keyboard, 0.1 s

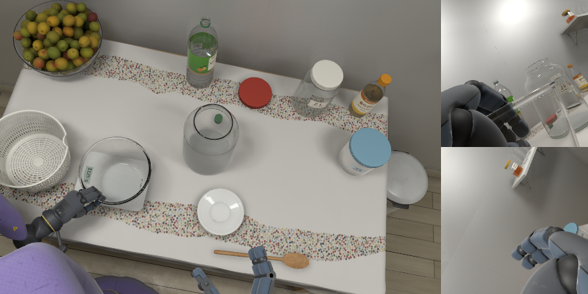R 78 626 57, -32 -8 94, 89 31 33, 83, tips 17 -11 104, 26 92 107, 7 92 107. L -230 1186 287, 62 67 40, -39 71 -58, 5, tips 20 -33 103, 26 -54 107, 7 -54 107. Camera 2046, 10 93 36, 99 -10 0

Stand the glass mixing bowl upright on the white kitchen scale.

L> z12 thumb -1 7 1 index 0 -6 0 middle 0 -5 0
